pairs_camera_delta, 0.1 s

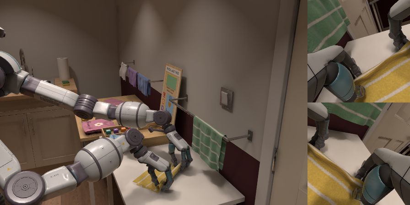R 33 365 1168, 9 93 35, 91 6 -40, 19, tips 21 38 152, 30 78 155, 6 78 154. L 127 314 1310, 2 98 22, -77 -12 63, 20, tips 21 -38 153, 29 -79 155, 6 -78 154. Base. Camera 1543, -1 -95 -31

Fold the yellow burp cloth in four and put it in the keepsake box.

R: position x=+9 y=+0 z=-5 rotation rx=-1.4 ry=+0.4 rz=-2.7 grip=+16 thumb thumb_x=+0 thumb_y=-8 thumb_z=+1 index index_x=+0 index_y=+9 index_z=+0 middle middle_x=+0 middle_y=+8 middle_z=+1 | L: position x=+8 y=+1 z=-6 rotation rx=-1.2 ry=+0.7 rz=-2.1 grip=+17 thumb thumb_x=+0 thumb_y=+9 thumb_z=+1 index index_x=+0 index_y=-7 index_z=-1 middle middle_x=+0 middle_y=-7 middle_z=+1 | base forward=+0 left=+0 turn_left=+0.0
